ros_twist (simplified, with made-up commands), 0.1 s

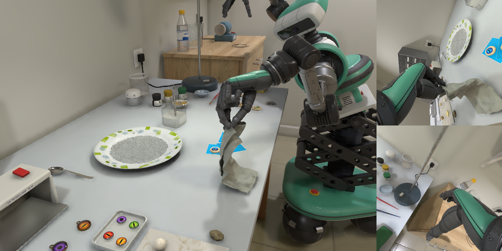R 521 28 323, 0 0 -100, 100 0 0, 96, tips 15 -12 123, 21 106 124, 4 106 125, -13 107 122, -28 104 102. L 351 842 145, 15 57 -81, -98 0 -18, 0, tips 15 -39 125, 24 -49 125, 3 -44 124, -10 -43 56, -22 -42 51. Camera 210 1420 414, 35 -84 -42, -93 -37 -3

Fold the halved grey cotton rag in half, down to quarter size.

right_twist: {linear: {x: 0.000, y: 0.000, z: 0.000}, angular: {x: 0.00, y: 0.00, z: 0.00}}
right_gripper: {position: 0.096}
right_thumb: {thumb_x: 0.000, thumb_y: 0.000, thumb_z: 0.000}
right_index: {index_x: 0.000, index_y: 0.000, index_z: 0.000}
right_middle: {middle_x: 0.000, middle_y: 0.000, middle_z: 0.000}
right_ring: {ring_x: 0.000, ring_y: 0.000, ring_z: 0.000}
right_little: {little_x: 0.000, little_y: 0.000, little_z: 0.000}
left_twist: {linear: {x: -0.004, y: 0.001, z: 0.037}, angular: {x: 0.08, y: 0.03, z: 0.05}}
left_gripper: {position: 0.000}
left_thumb: {thumb_x: 0.000, thumb_y: 0.000, thumb_z: 0.000}
left_index: {index_x: 0.000, index_y: 0.000, index_z: 0.000}
left_middle: {middle_x: 0.000, middle_y: 0.000, middle_z: 0.000}
left_ring: {ring_x: 0.000, ring_y: 0.000, ring_z: 0.000}
left_little: {little_x: 0.000, little_y: 0.000, little_z: 0.000}
